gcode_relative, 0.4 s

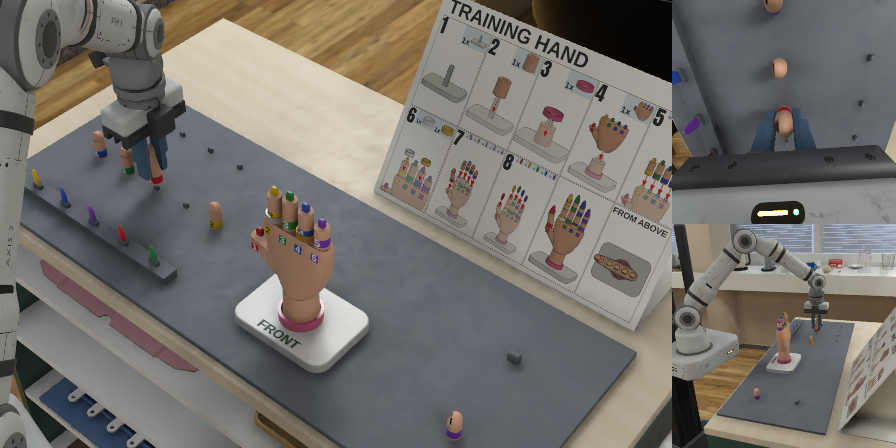R 492 399 932, 0 0 -100, 97 23 0, 19. Camera -10 -684 1906, 44 58 -68, 79 -61 0

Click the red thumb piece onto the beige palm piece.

G91 G1 X-1.2 Y-46.7 Z51.1 A0.0 B0.0 C0.0 S0.0
